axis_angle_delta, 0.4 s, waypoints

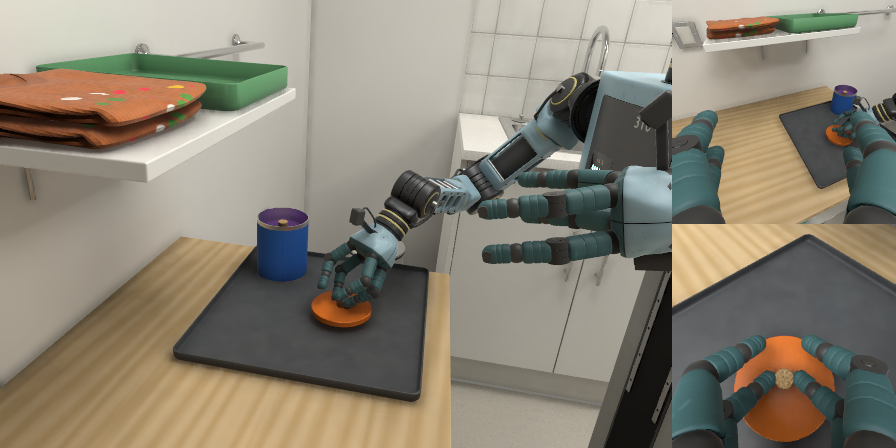R 537 -19 52, 61 42 -68, 57 -82 0, 30, tips 19 -23 131, 19 23 131, -19 15 130, -19 -15 130. L 413 314 336, 79 -55 -27, -58 -81 -5, 112, tips 19 66 131, 19 -66 131, -19 -66 131, -19 66 131. Base. Camera 612 739 499, -8 -92 -39, -100 6 6

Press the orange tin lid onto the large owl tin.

right position: 0.7 -3.0 9.8; rotation: 0.00 -0.01 -1.00 9.5; gripper: 3.0; thumb: 0.0 0.0 0.0; index: 0.0 0.0 0.0; middle: 0.0 -1.3 -0.5; ring: 0.0 1.3 -0.5
left position: 0.1 0.1 -0.1; rotation: 0.62 -0.78 0.00 0.1
base: 0.0 0.0 0.0
